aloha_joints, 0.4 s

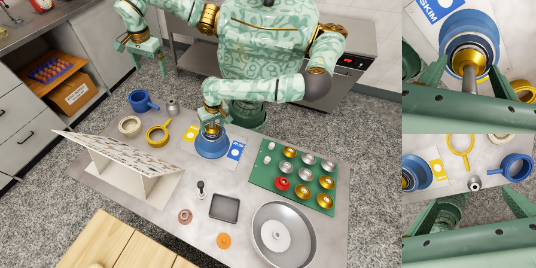R joints 155 60 -127 108 156 -115 79, 440 -332 324, -1 1 -100, 0 -100 -1, 110. L joints 108 0 -104 85 -109 92 -76, 464 -62 129, 0 0 -100, 75 -67 0, 73. Torso joints 260. Base. Camera 901 115 758, -50 -27 -82, -42 90 -4
[1.877, 0.006, -1.809, 1.479, -1.906, 1.602, -1.334, 0.67, 2.698, 1.047, -2.213, 1.885, 2.715, -2.012, 1.378, 1.00, 0.260, 0.000, 0.000, 0.000]

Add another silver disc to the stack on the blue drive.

[1.947, 0.015, -1.776, 1.487, -1.864, 1.656, -1.365, 0.67, 2.698, 1.048, -2.213, 1.886, 2.715, -2.013, 1.378, 1.00, 0.260, 0.000, 0.000, 0.000]
